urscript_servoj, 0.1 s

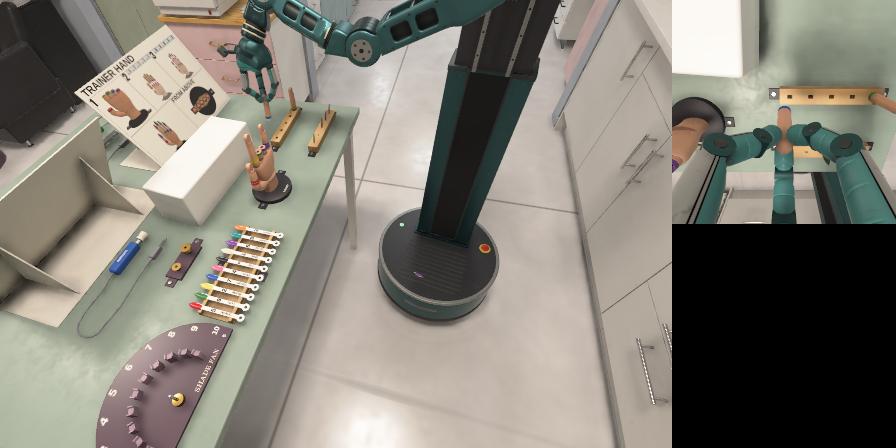R joints 83 56 63 34 -94 129, 217 -576 1039, 0 -2 -100, -92 38 -1, 7, tips 0 -11 152, 10 6 152, -10 6 153. Torso joints 705. Base. Camera 922 9 1556, -54 -30 -79, -41 91 -7
servoj([1.4418, 0.9705, 1.0932, 0.5926, -1.6346, 2.2554])
rq_move(243)
set_thumb([0.000, -0.011, 0.152])
set_index([0.010, 0.006, 0.152])
set_middle([-0.010, 0.006, 0.153])
set_torso([0.705])
set_base([0.000, 0.000, 0.0000])

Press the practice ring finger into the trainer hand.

servoj([1.3542, 0.9831, 1.1253, 0.5568, -1.6293, 2.3444])
rq_move(255)
set_thumb([0.000, -0.001, 0.147])
set_index([-0.003, -0.001, 0.144])
set_middle([0.006, -0.004, 0.142])
